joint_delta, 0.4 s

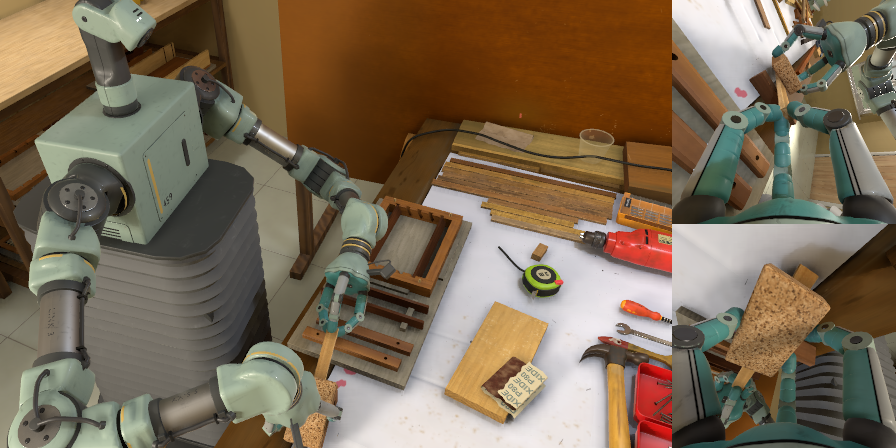R joints 60 63 -56 102 -115 103 3, 461 -309 52, 1 40 -92, -100 1 -1, 56, tips 0 -53 146, 20 19 144, -20 19 143. L joints 49 16 -56 96 -104 55 -54, 474 -158 86, -1 -96 -29, 1 -29 96, 3, tips 0 12 147, 6 -6 145, -5 -6 145. Torso joints 262. Base. Camera 668 -801 911, -21 73 -65, 96 27 -1

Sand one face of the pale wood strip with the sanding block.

R515448521577462539608485t500522497i492487496m506488497 L500499499501498499502498t500484491i485511489m516512488 B500500500
